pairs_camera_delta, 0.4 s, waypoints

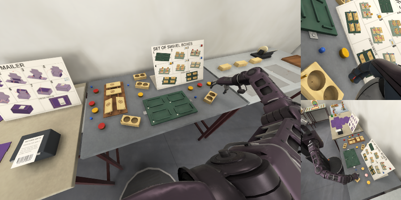R 443 -68 657, 17 50 85, -72 -53 45, 67, tips 13 0 105, 20 79 105, 5 80 105, -9 34 55, -18 33 50. Base. Camera 537, 0 -66 -76

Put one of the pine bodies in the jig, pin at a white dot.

position x=+3 y=+4 z=+5 rotation rx=-0.2 ry=-0.2 rz=-1.2 grip=+2 thumb thumb_x=+0 thumb_y=-2 thumb_z=+0 index index_x=+0 index_y=+1 index_z=+0 middle middle_x=+0 middle_y=+0 middle_z=+0 little little_x=+0 little_y=-1 little_z=+1 | base forward=+0 left=+0 turn_left=+0.0
